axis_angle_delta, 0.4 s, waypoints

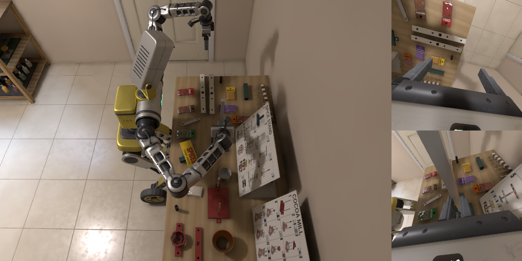R 418 -99 205, 3 86 -50, 100 -4 0, 15. L 358 383 342, 0 0 -100, 0 100 0, 110. Base. Camera 310 -916 1402, -2 54 -84, 100 -2 -4

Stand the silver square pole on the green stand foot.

right position: 0.0 0.0 -2.2; rotation: 0.98 0.04 0.20 0.4; gripper: 0.0
base: 0.0 0.0 0.0
